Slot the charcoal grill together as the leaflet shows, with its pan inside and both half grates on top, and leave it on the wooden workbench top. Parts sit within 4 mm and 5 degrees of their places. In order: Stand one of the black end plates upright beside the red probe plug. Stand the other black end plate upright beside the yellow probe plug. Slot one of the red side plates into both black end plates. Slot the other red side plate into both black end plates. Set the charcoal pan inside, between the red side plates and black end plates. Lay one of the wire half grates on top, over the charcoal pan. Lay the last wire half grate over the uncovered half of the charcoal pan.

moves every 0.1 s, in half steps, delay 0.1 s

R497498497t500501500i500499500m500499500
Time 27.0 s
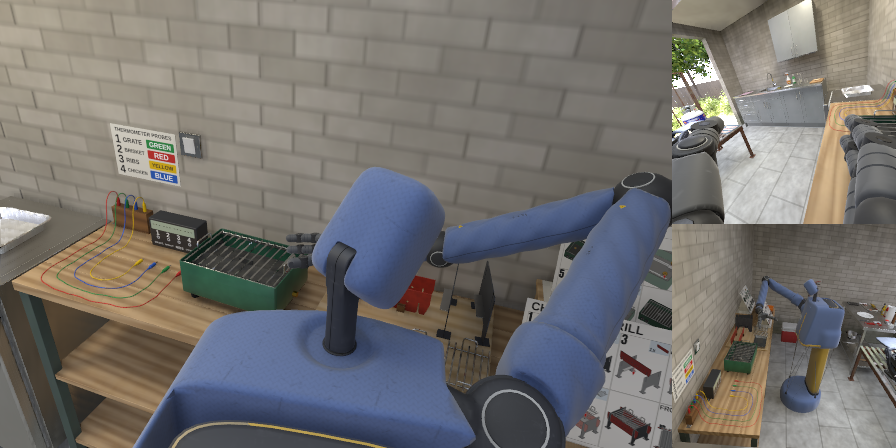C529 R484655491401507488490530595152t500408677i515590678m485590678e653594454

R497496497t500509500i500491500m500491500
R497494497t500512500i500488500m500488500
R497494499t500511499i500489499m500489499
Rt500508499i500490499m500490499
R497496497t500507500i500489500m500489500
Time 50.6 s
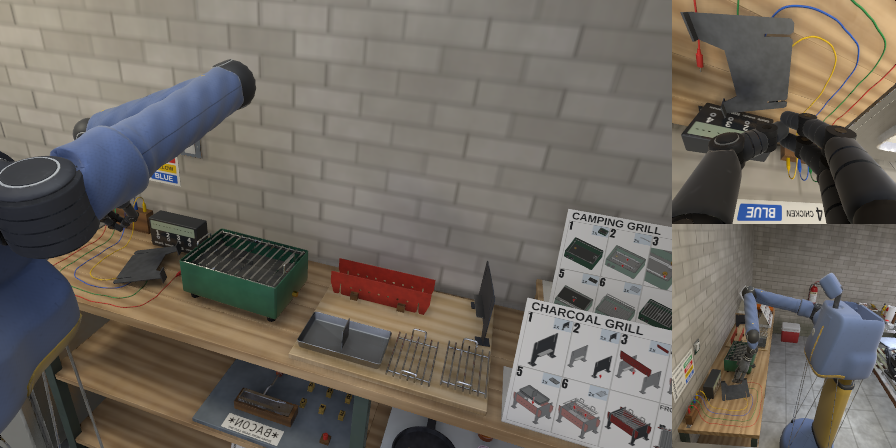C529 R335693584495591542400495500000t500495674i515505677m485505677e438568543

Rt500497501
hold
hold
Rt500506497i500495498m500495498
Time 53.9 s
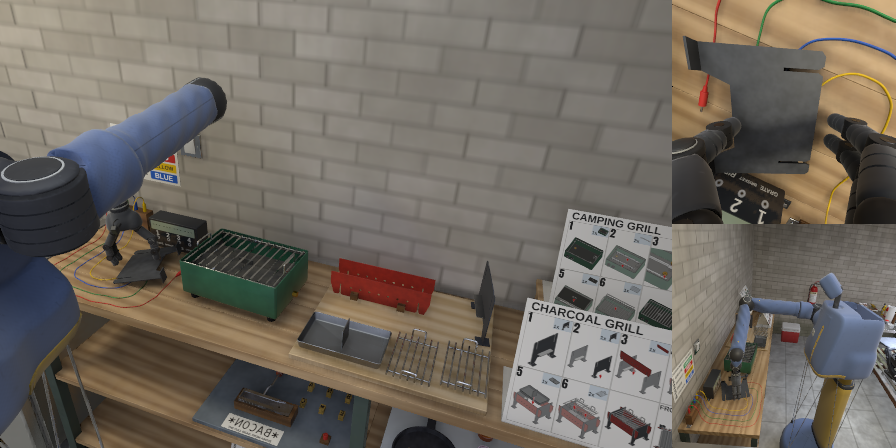C529 R344725583515599499401515501113t500431677i515567678m485567678e417582552

R501510497
R503508497
R505504498
R506504499
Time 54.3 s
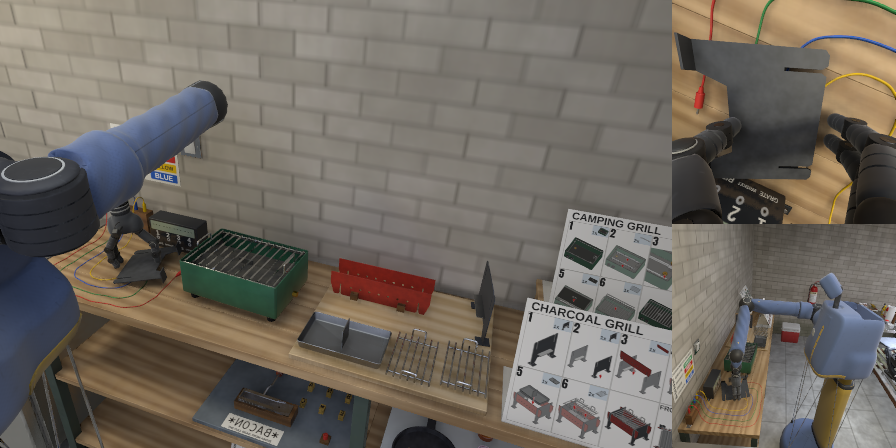C529 R344727583515599499401515501113t500431677i515567678m485567678e417584552

R508506499
R510508498t500499499
Rt500498499e508502499
hold
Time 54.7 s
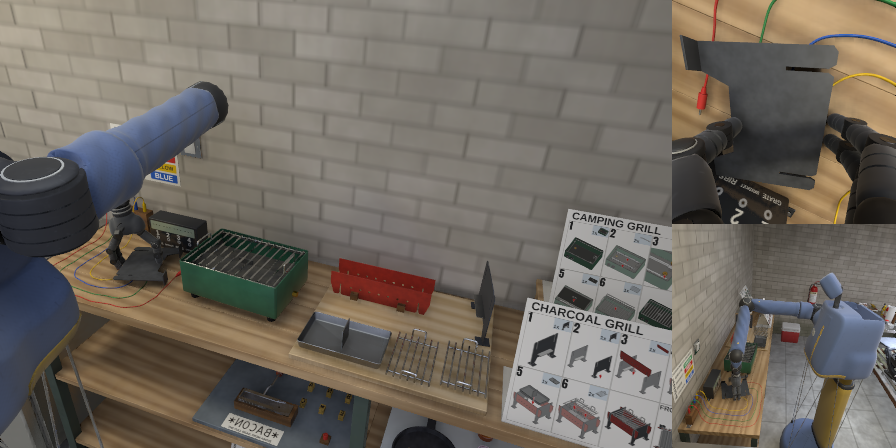C529 R346728583515599499401515501112t500432676i515567678m485567678e418584552

R499500498
hold
hold
R502502499
R505502498t500498501
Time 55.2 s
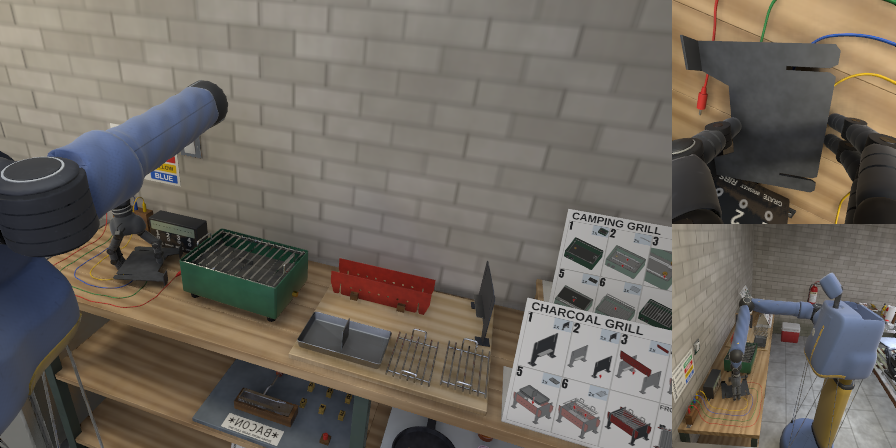C529 R346728583515599500401515501113t500432676i515567678m485567678e418584552

R505502498
R505502498t500501501
R504502498t500505500i500497500m500497500
R504502498t500509500i500494500m500494500
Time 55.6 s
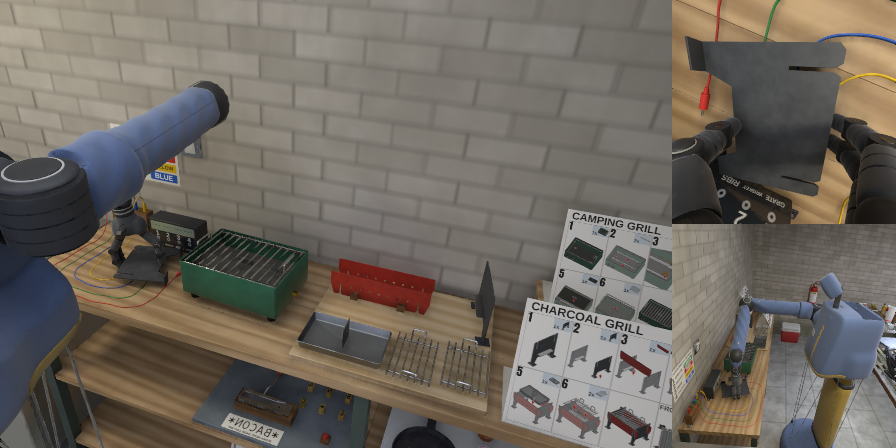C529 R348728583515599500401515501112t500432677i515567678m485567678e419584551

R504502498t500514501i500490501m500490501
R504502498t500518501i500487501m500487501
Rt500513501i500492501m500492501
Rt500505500i500497500m500497500
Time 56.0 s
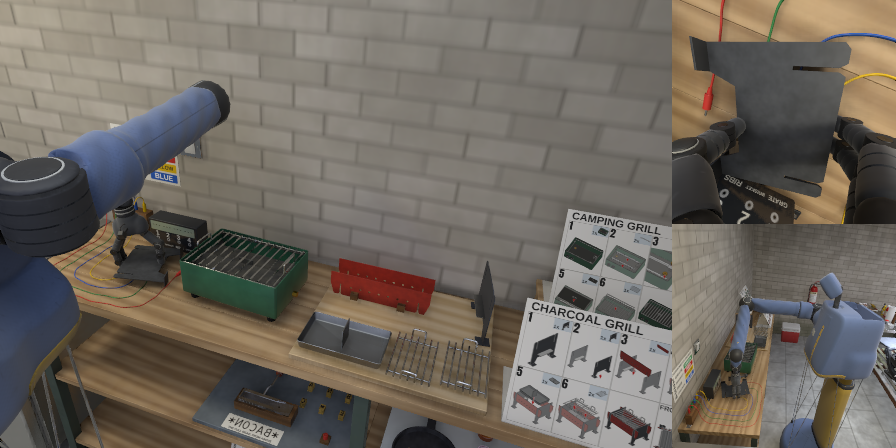C529 R349728583516599500401516501099t500439677i515561679m485561679e419583551

Rt500499500i500501500m500501500
Rt500499500i500502500m500502500
Rt500498500
Rm500501500
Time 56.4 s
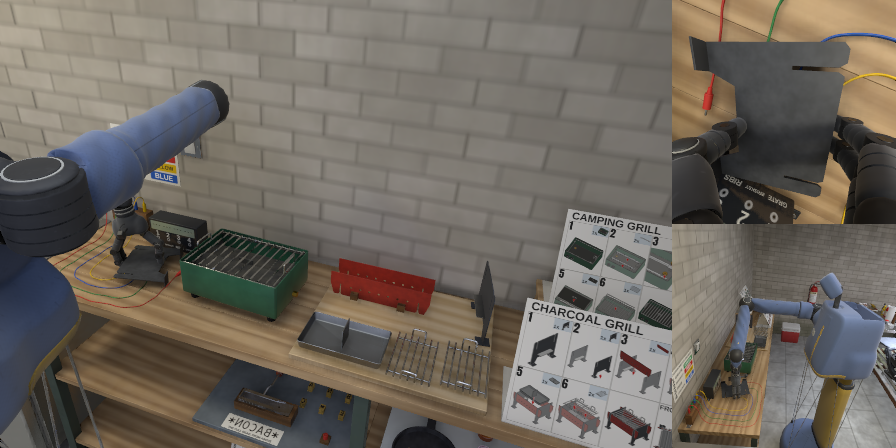C529 R349728583516599500401516501101t500439677i515562679m485562679e419583551

R499502498501500502500i500501499
R501498497500500496500t500497500
R501494497501500488500
R499488498501500482500
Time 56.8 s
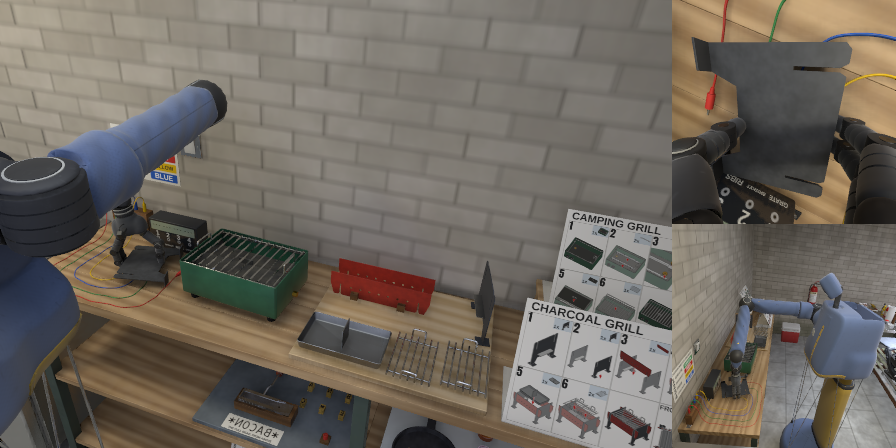C529 R349728583519598500402519501104t500437677i515564678m485564678e417583552

R497484497499500478500t500498500e426490511
R494484496498500477500t500499500i500499501m500499500e410474509
R493482499500500476500e402466506
R495480498501500478500i500498501e405470503
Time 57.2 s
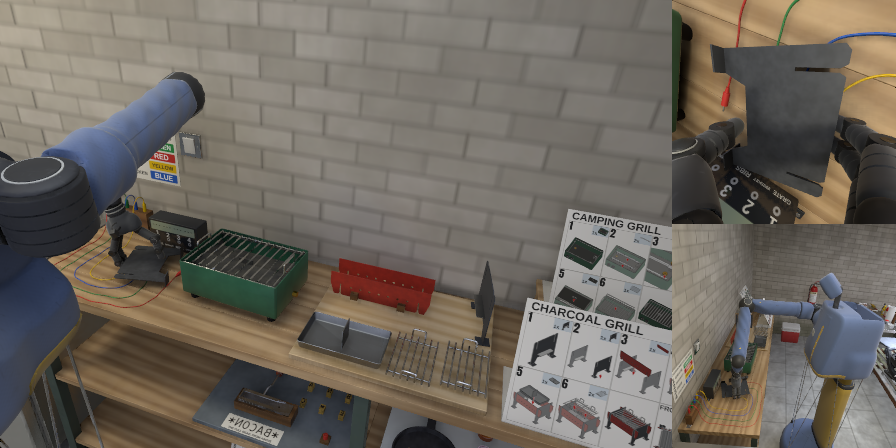C529 R349725583534594499406534501107t500435677i515565678m485564678e402579554

R497478497500500480500e417478500
R499476498499500483500m500498499e429478497
R499474498500500485500e438476494
R502468499500500491500i500497500e461480495
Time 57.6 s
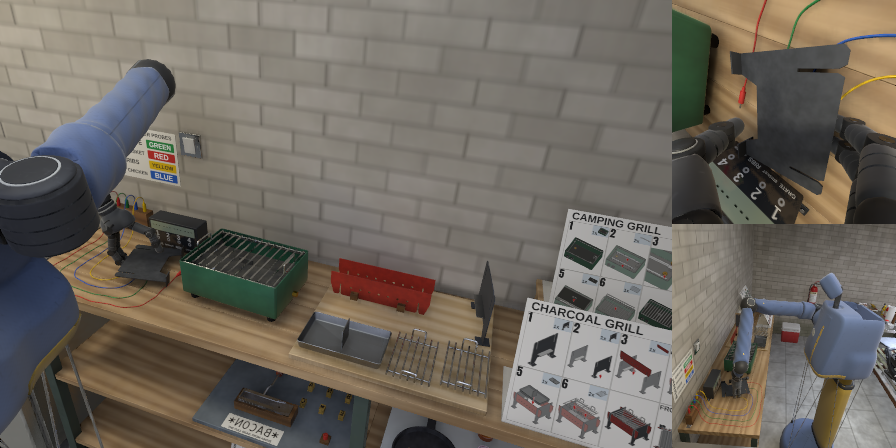C529 R349721583547588499412547501107t500435677i515565678m485565678e384573554

R504468498500500496500m500497500
R508468499501500497500
R512466497
R514464496m500497501
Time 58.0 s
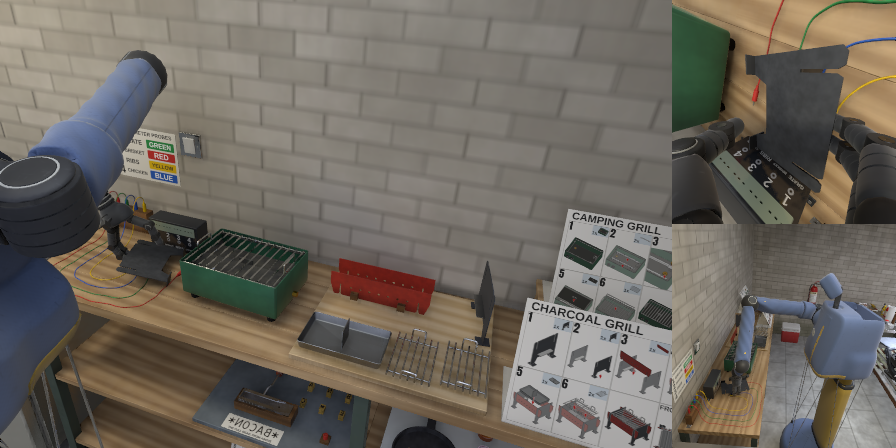C529 R351715583551586500414551501106t500435677i515564678m485564677e380568553

R516462497i500498499e506462493
R519462498m500497501e493446488
R519464498e500454489
R521466497i500498500
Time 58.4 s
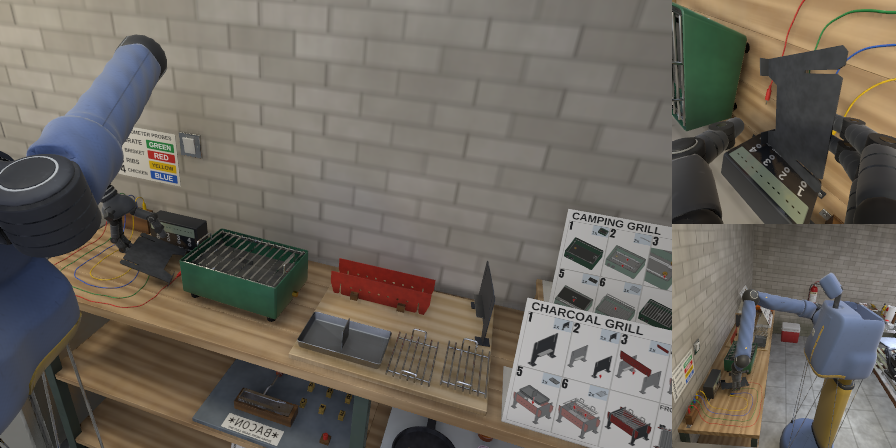C529 R354707583551586500414551501106t500435677i515564678m485564678e381558551

R523468498m500496500
R525472498
R525472498
R523474498i500498501
